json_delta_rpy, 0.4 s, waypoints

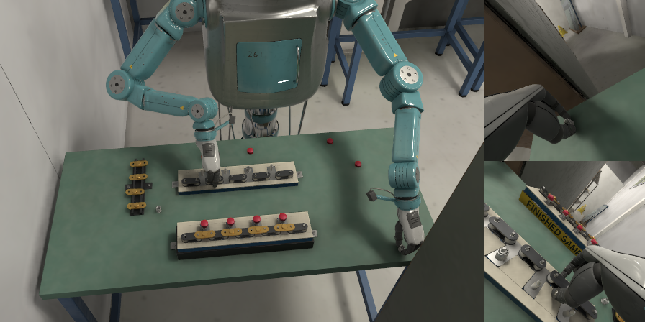R 398 -197 35, 2 -1 -100, 100 1 2, 11, tips 16 28 124, 16 65 125, 7 44 65. L 675 310 17, 1 0 -100, -97 -26 -1, 3, tips 15 -33 124, 16 -58 126, 7 -44 63. Base. Camera 1254 -188 1170, -63 6 -78, 10 100 -1

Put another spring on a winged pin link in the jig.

{"right": {"position": {"x": -0.1, "y": -0.1, "z": 0.1}, "grip": 0.19, "thumb": {"thumb_x": -0.8, "thumb_y": -5.0, "thumb_z": 0.9}, "index": {"index_x": -0.5, "index_y": 2.5, "index_z": 0.1}, "middle": {"middle_x": 0.0, "middle_y": -0.3, "middle_z": 7.9}}, "left": {"position": {"x": -0.1, "y": -0.1, "z": 0.3}, "grip": 0.00, "thumb": {"thumb_x": 1.1, "thumb_y": -9.6, "thumb_z": -2.8}, "index": {"index_x": 1.3, "index_y": 9.2, "index_z": -3.1}, "middle": {"middle_x": -0.1, "middle_y": 0.0, "middle_z": -0.2}}}
